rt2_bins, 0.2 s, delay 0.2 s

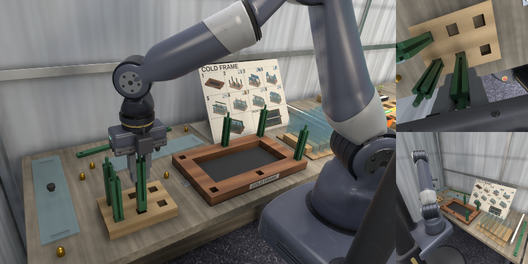R 320 403 137, 0 0 -100, -2 -100 0, 19. Base. Camera -154 569 504, 74 -49 -46, -53 -85 6

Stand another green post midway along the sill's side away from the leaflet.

0 126 91 131 128 128 128 254 128 128 128
